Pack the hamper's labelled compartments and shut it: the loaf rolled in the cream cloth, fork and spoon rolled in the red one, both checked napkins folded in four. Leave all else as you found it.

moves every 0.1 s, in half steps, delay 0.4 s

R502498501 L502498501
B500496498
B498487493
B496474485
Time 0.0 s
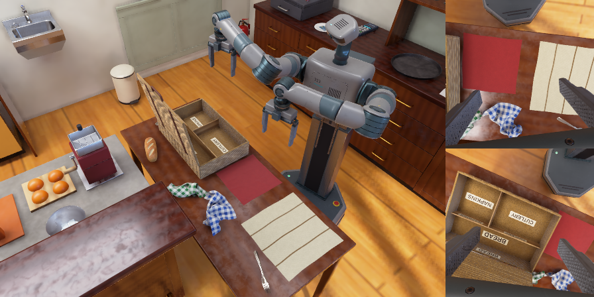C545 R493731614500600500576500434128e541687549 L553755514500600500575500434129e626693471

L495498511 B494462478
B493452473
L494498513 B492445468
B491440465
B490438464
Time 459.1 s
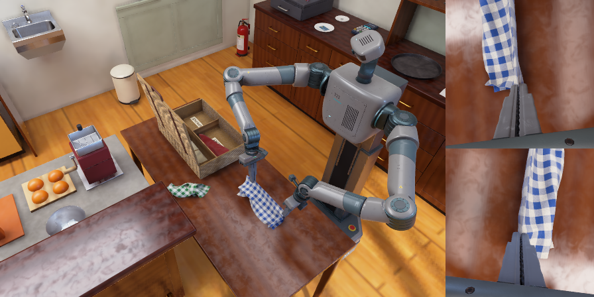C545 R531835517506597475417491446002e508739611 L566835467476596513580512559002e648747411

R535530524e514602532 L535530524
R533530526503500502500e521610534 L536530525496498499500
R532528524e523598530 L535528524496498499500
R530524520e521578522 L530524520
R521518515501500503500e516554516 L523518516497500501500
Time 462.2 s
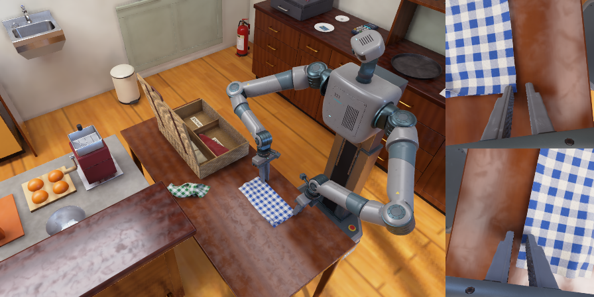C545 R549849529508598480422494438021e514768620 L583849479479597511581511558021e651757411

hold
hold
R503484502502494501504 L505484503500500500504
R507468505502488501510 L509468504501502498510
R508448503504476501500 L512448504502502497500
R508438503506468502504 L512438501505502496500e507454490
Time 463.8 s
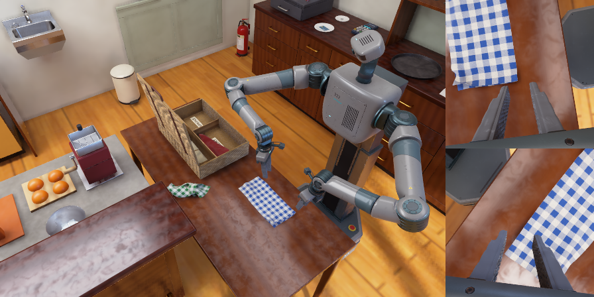C545 R550831526513599492458498409043e510754610 L585831475484597520584503554034e658745408

R493472471503460502500 L489476470509504504500
R495472472501458503505 L490476472509502504504
R497474473498458503500 L492478473510500507500
R497474473498460503505 L493478475510500507503
R498474474498460503500e506480460 L493480475510500507500
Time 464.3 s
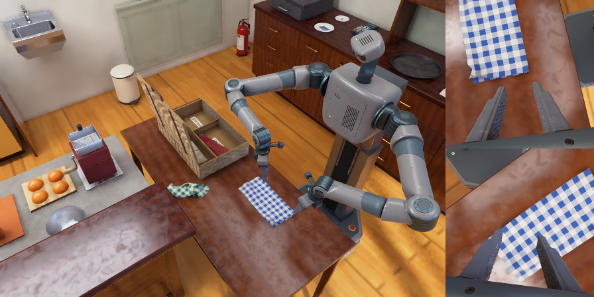C545 R546824518514599498487500401057e510749599 L582825466484595526587500550044e664741406

R500476476501460503505e506478460 L491480477510500507504
R500478476501458503500 L493482478510500507500
R499480477499458504506 L495484479511500505503
R500480478498458503500 L495486479511500505500
R504482481498460503500 L494488481510500507500e513502499
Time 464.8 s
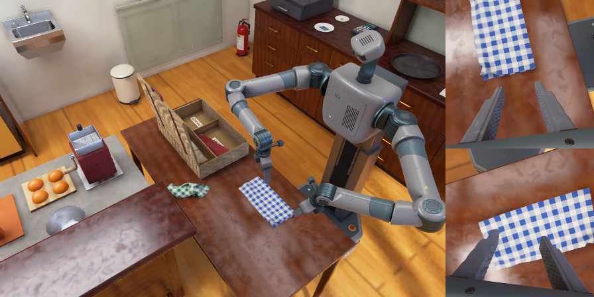C545 R545819511512599502518500402067e510745591 L580820460481592534587500549051e670741405

R504486483499468502500 L495490487508500506500
R504490488499476502500 L497494491
R502494494499486502500 L499496497503500502500
R501496498499492502503 L500498500502500501503
R501498503500498500500
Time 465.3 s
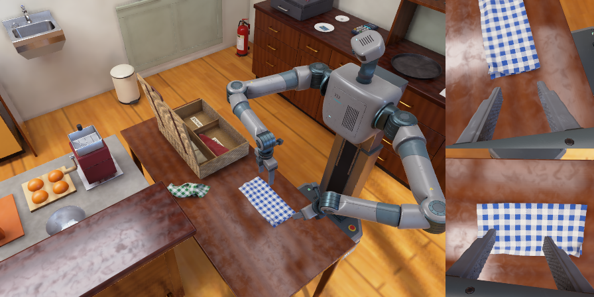C545 R545815506509600505547500412078e512742583 L578817455477588541587500549059e675742405

hold
hold
hold
hold
hold
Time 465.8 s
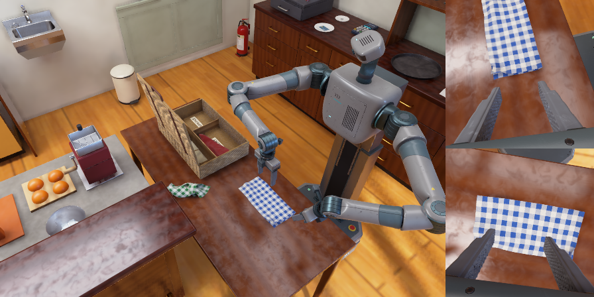C545 R546814504507600505557500418081e512741581 L578817453475587544587500549062e676742405

hold
R499498504 L499498504
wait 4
R503510499499500502495
R505524496498500503487
R507542490498500503500
R506554487497500505492
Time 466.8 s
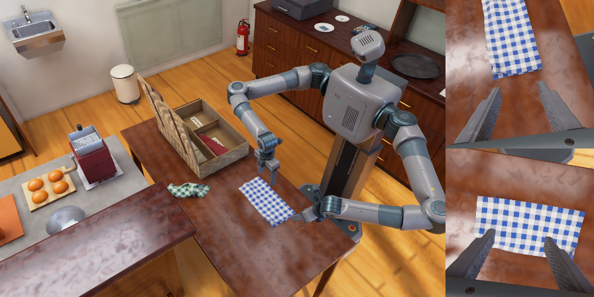C545 R545814504507600505557500418081e512741581 L578817454475587544587500549062e676742405

R507562486497500505500
R505566486495500507492
R505566486e509538487
R504566488494500505495e510536485
R504566491e510536490
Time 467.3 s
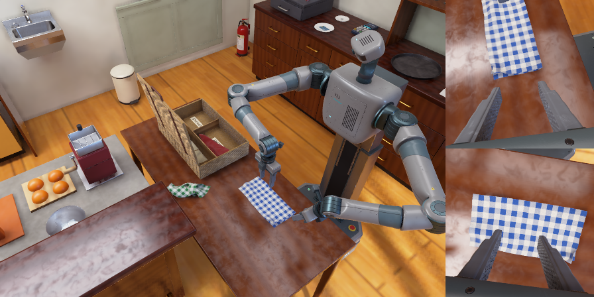C545 R546820502506600504557500418060e513744579 L578817454475587544587500549062e676742405

R503568492495500504497
R501568496497500505500
R502566497
R501554498
R502540501
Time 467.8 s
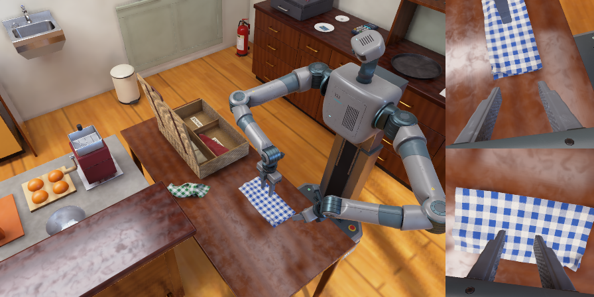C545 R547834499502600502557500418047e515752576 L578817454475587544587500549062e676742405

R501522503
hold
hold
hold
hold
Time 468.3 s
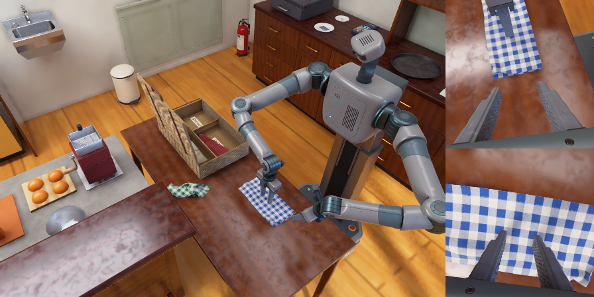C545 R547848498500600500557500418044e517760575 L578817454475587544587500549062e676742405

R499500502
R499504502
R501506503
R501506503
R501504503
R501506503
R501506503
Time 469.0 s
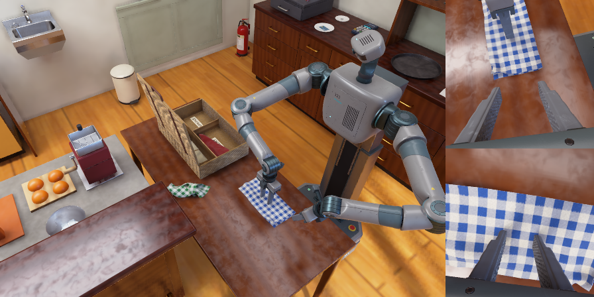C545 R547849498500600500557500418044e517761575 L578817454475587544587500549062e676742405

R501506503500500500494
hold
R501506503500500500500
R501504503
R502504504500500500494
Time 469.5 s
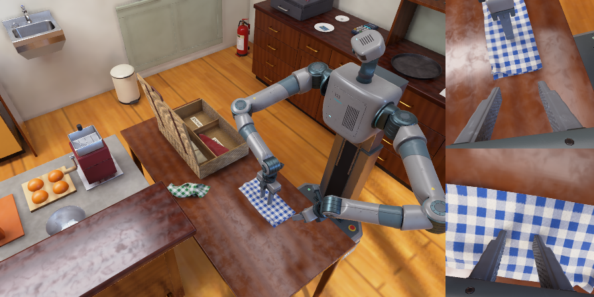C545 R547850498500600500557500418040e518762575 L578817454475587544587500549062e676742405

hold
R502504504500500500497
R501504506500500500490
R501504506500500500496
hold
R499504504500500500494
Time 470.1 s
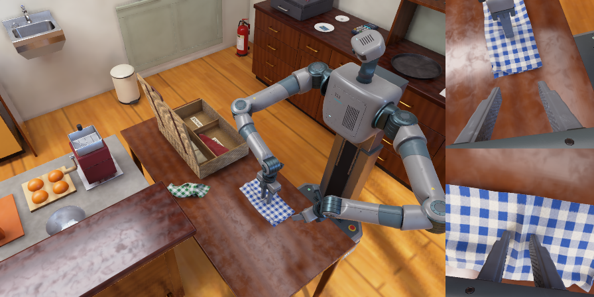C545 R547850498500600500557500418032e518762575 L578817454475587544587500549062e676742405

hold
hold
hold
hold
hold
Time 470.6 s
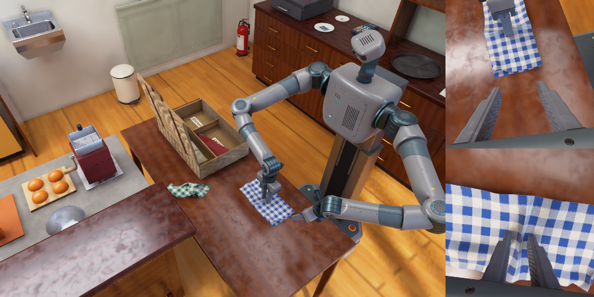C545 R547850498500600499557500418024e518762575 L578817454475587544587500549062e676742405

R502504504500500500497
R502504504500500500496
R502504504500500500496
hold
R501504503500500500496
hold
R501504503501500498497
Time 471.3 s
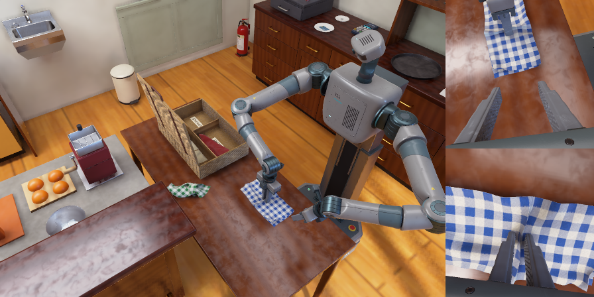C545 R547850498500600499557500418013e518762575 L578817454475587544587500549062e676742405

hold
R501504506500500500506
hold
hold
hold
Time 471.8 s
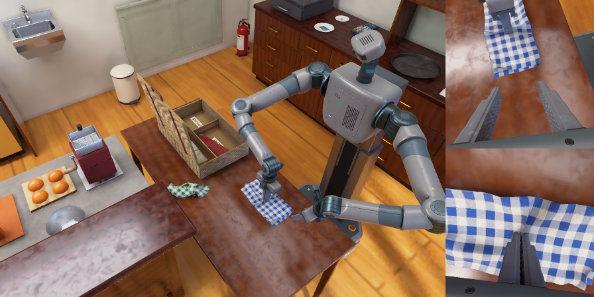C545 R547850498500600500557500418002e518762575 L578817454475587544587500549062e676742405

R502504504500502500497
hold
hold
hold
hold
hold
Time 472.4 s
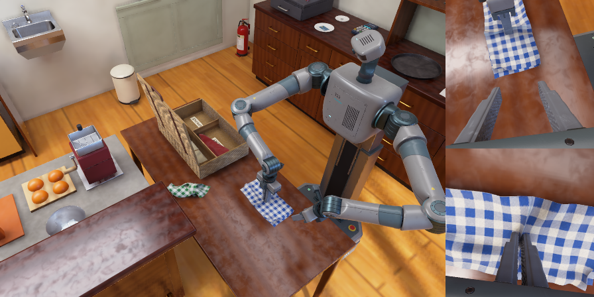C545 R547850498500600499557500418002e518762575 L578817454475587544587500549062e676742405

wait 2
R501498506 L499500504502498501500
R501490506 L499504504505498503500
R501478503 L498508506510498507500
R501466503 L498512506513498509500
R502460501 L499512509515498510500
R501458503 L499514509516498509500
R501460503 L497514508514496507500
R501460503 L498514506514496507500
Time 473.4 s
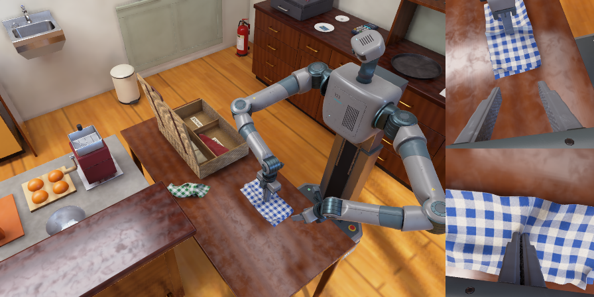C545 R547850498500600499556500417002e517762576 L577817454474586545587500550062e677744405

R501460503 L498514506515496510500
R501458503 L498512506515498510500
R501460503 L498514506515498510500
R501462503503500499500 L497512505513496509500
R501468503 L497510505512496508500
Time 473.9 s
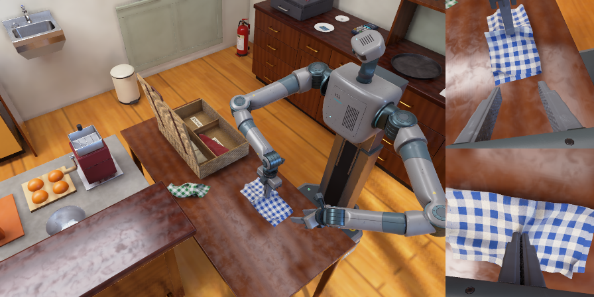C545 R547841498500600499556500417002e516757576 L577821455468578554586500552062e681749405

R501474503 L498508506508498506500
L499504504505498503500
R501492503
hold
hold
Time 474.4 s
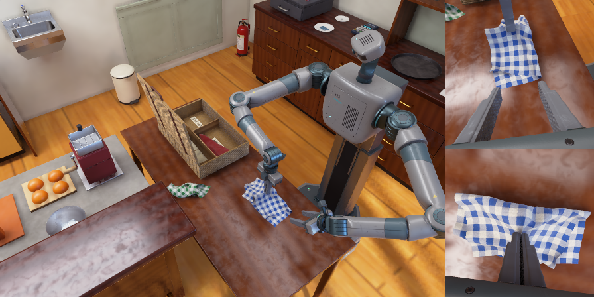C545 R547833498500600500556500417002e515753576 L576824456461569561584500554062e684755406

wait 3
R502504504
R504510505
R507520507e501506498
R510526507e502514501
R510528507e503516499
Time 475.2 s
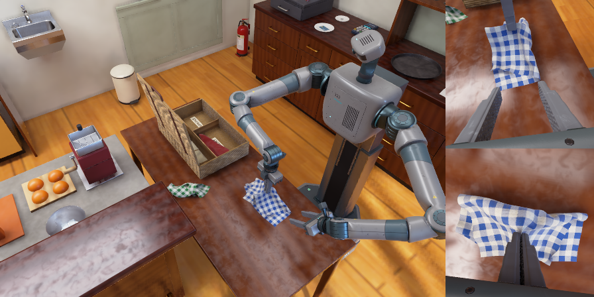C545 R547831498500600501556501417002e515752576 L576825456460567562584500554062e685756406

R507530507
R505530506
R505530506
R505530506
R505530506
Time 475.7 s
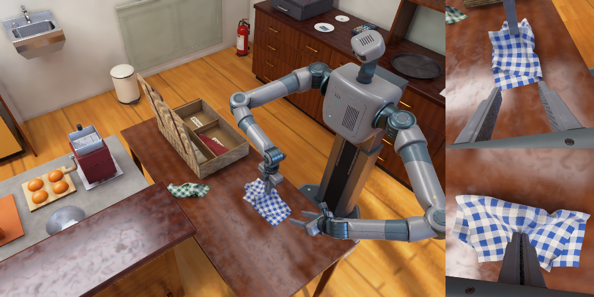C545 R548836499500600500556500417002e516754576 L576825456460567562584500554062e685756406

R504530505497500501500
R504530505
R504532505
R502530504
R501526503
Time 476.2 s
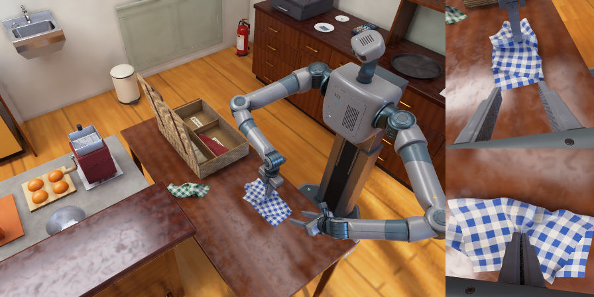C545 R549842499500600501556501417002e516758576 L576825456460567562584500554062e685756406

R501518503
R501510503
hold
hold
hold
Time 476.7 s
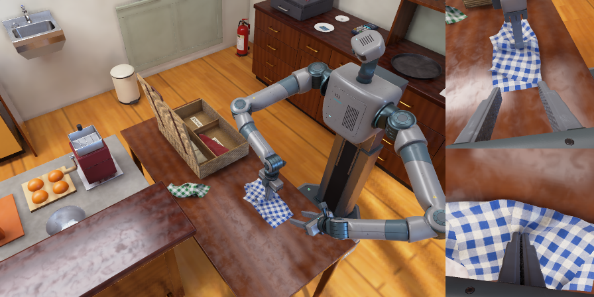C545 R550849500500600500556500417002e517763576 L576825456460567562584500554062e685756406

R501502503500500500510
hold
hold
hold
R501502503500500500508
hold
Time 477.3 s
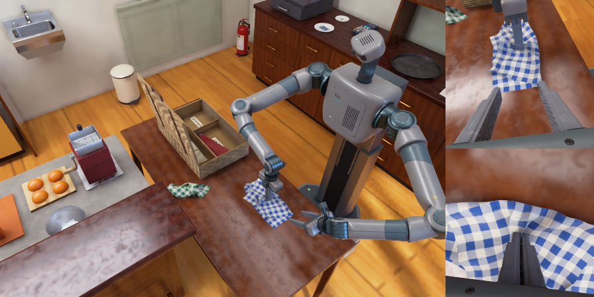C545 R550850500500600500556500417004e517763576 L576825456460567562584500554062e685756406

R501500503500500500508
hold
R499502504500500500508
L501498503
R499502504500500500508
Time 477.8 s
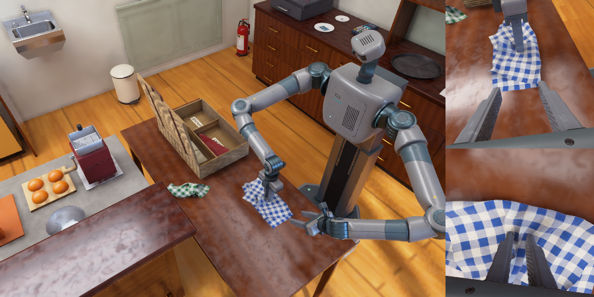C545 R550850500500600500556500417020e518763576 L576825456460567562584500554062e685756406

hold
R499500504500500500507
hold
hold
hold
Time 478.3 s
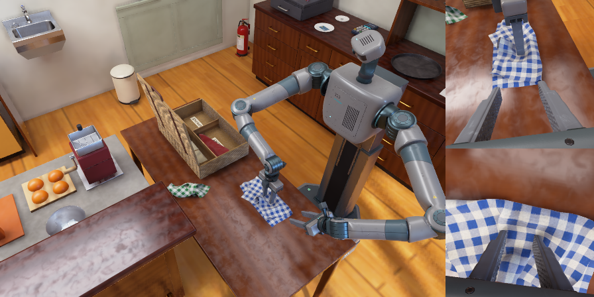C545 R550850500500600500557500418044e518763576 L576825456460567562584500554062e685756406

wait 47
R501500503500500500504
R501498503
R501492503
R499482504500500500494
R496466499e494476498
R487448494500500500494e492466497
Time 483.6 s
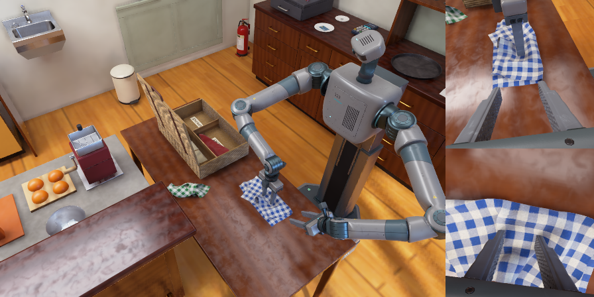C545 R550850500500600500557500418052e518763576 L576825456460567562584500554062e685756406

R479438488e493460493
R471436482500500500494e494458491
R469448481
R472462481500500500494
R480480486
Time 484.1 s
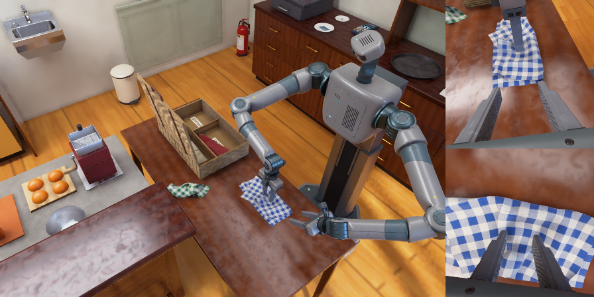C545 R549846499500600500557500418042e517760576 L576825456460567562584500554062e685756406

R489490495
hold
hold
hold
L499498504500500500497
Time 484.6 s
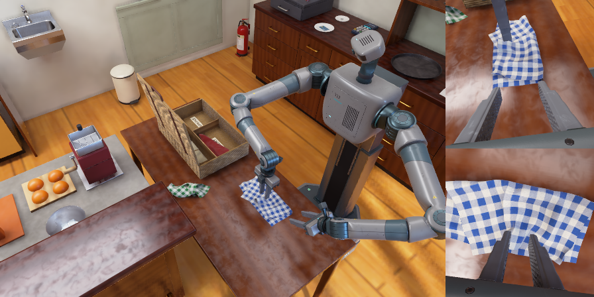C545 R543836495500600500557500418030e516753574 L576825456460567562584500554062e685756406

R495498507498498499500 L493500507498502499500
R488500511498498499495 L484504513495502497496
R476500517500496500500 L473508518489504495500
R471502521500494500494 L466510525486506493496
R467502523500494500500 L461514529482506490500
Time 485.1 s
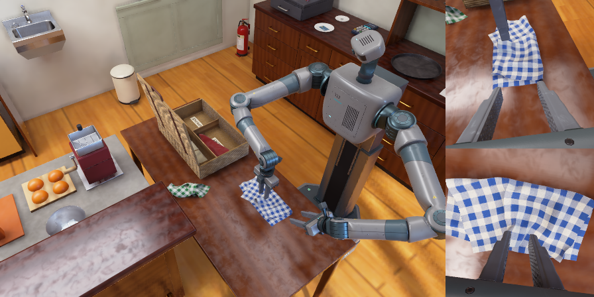C545 R542836495500600500557500418030e516753574 L576825456460567562584500554059e685756406

R469504524500494500496 L461516529482506490496
R470506523500494500500 L461518529482506490500e419486508
R471506521500492500497 L463520528482506490495e417486511
R471508521500492500500 L462520530482504490500e419482512
R474510521500492500496 L464522531482504490496e418490516
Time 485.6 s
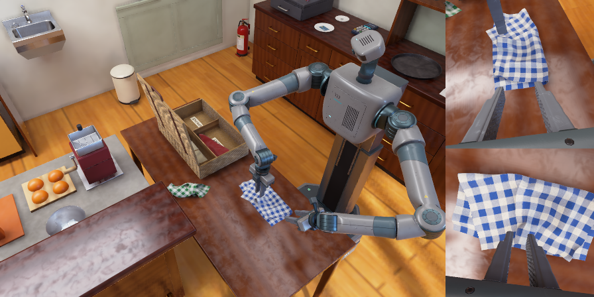C545 R537836498500600500559500420018e514753578 L569827460465574558586500551046e676755406

R476510520500494500500 L467524533482506490500e416490520
R476510517499494502500 L468524532480506491496e419492522
R477512516499494502500 L470524533480506491500e420492525
R480512515500494500500 L472524534481504492496e420494528
R483512515500494500500 L473526535482504490500
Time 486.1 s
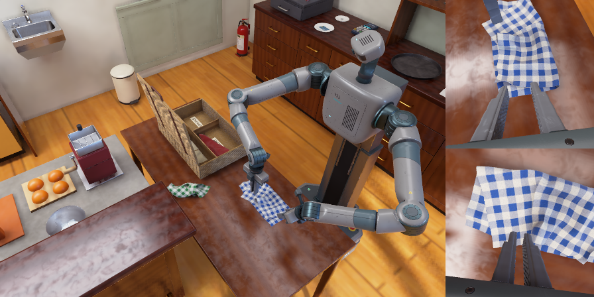C545 R531838502500600500564500423011e513754583 L561832466473583549588500548037e659752408

R484514513500494500497 L476528535484504491495
R485518511500494500500 L476530535483504493500
R488524511500494500500 L478532531483504493497
R493530507 L484540523485504494500
R497536505500496500500 L490544515489502495500
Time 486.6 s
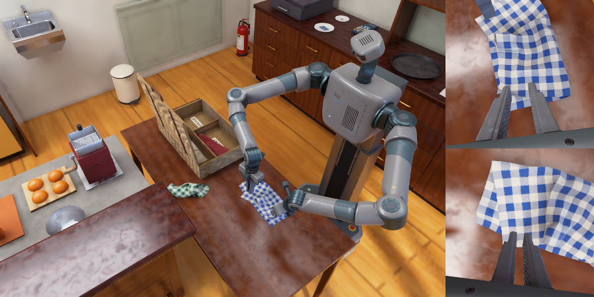C545 R526841505500600500567500426010e512754587 L555838473481590538590500544024e643750413

R499534502 L497540508492500497500
R502528501 L499530504
R504518501 L501516503
R503508502 L502508501
hold
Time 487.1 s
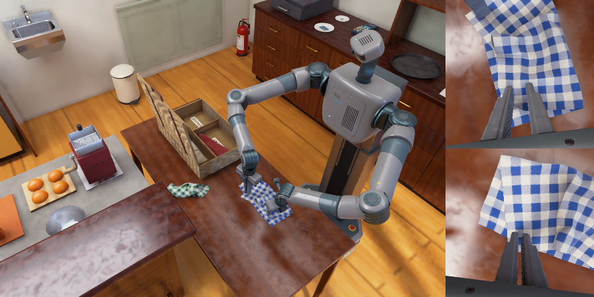C545 R524848507500600500570500428006e513758588 L551847478487595529591500542021e630751420

L502500501500500500497
L502498501500500500509
hold
hold
hold
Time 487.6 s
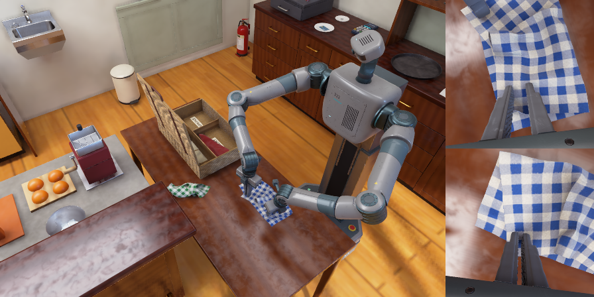C545 R524850507500600500570500429006e513760588 L551850478487595528591500542021e629753421

hold
hold
hold
L503498499
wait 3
R501502506500504500500 L503500499
R500502510500506500500 L505500496500496500500
R499502516500510500500 L508498496500494500500
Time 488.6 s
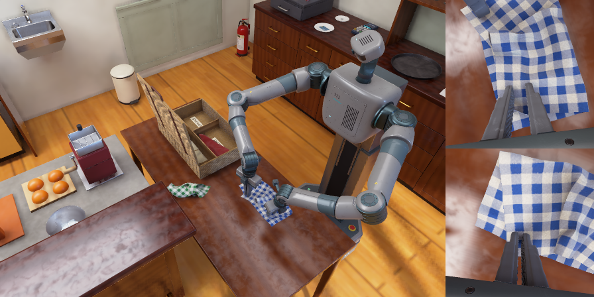C545 R524850507500600500570500429006e513760588 L551850478487595528591500542020e629753421

R499502523500514500500 L512498494500492500500
R497502525500516500500e497500515 L513498495500490500500
R498502528500518500500e496498519 L513498495500490500500
R496502527500518500500 L513498495500490500500
R496502527500518500500 L515500493500490500500
R496502527500516500500 L515500493500490500500
